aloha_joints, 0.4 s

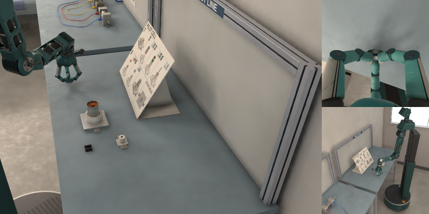R joints -22 1 91 29 -64 130, 394 179 27, 0 0 -100, -43 -91 0, 10, tips 0 -14 136, 12 7 137, -12 7 137. Torso joints 840. Base. Camera -298 -1124 887, 58 57 -58, 72 -69 4
[-0.381, 0.024, 1.582, 0.514, -1.111, 2.277, 0.07, 0.000, -0.014, 0.136, 0.012, 0.007, 0.137, -0.012, 0.007, 0.137, 0.840, 0.000, 0.000, 0.000]

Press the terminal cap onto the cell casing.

[-0.150, -0.119, 1.910, 0.513, -1.314, 2.295, 0.00, 0.000, -0.010, 0.134, 0.007, 0.004, 0.133, -0.007, 0.004, 0.134, 0.840, 0.000, 0.000, 0.000]
